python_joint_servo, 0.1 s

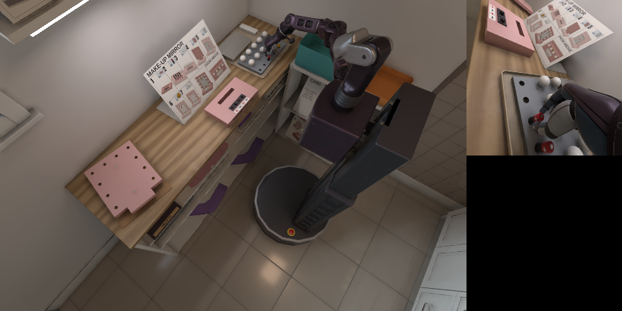R joints 73 66 -93 51 134 -54 -73, 516 -457 855, 0 0 -100, 78 63 0, 8, tips 13 24 105, 13 53 106, 5 36 62, -8 34 55, -18 33 50. Torso joints 653. Base. Camera 59 532 1817, 27 -34 -90, -83 -55 -4
arm.servo_j([1.266, 1.145, -1.620, 0.889, 2.333, -0.934, -1.271])
arm.gripper.move(0.008)
arm.move_thumb(0.013, 0.024, 0.105)
arm.move_index(0.013, 0.053, 0.106)
arm.move_middle(0.005, 0.036, 0.062)
arm.move_ring(-0.008, 0.034, 0.055)
arm.move_little(-0.018, 0.033, 0.050)
torso.move(0.653)
base.move(0.000, 0.000, 0.000)

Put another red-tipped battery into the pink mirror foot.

arm.servo_j([1.257, 1.140, -1.616, 0.880, 2.338, -0.931, -1.279])
arm.gripper.move(0.002)
arm.move_thumb(0.012, 0.028, 0.105)
arm.move_index(0.013, 0.047, 0.106)
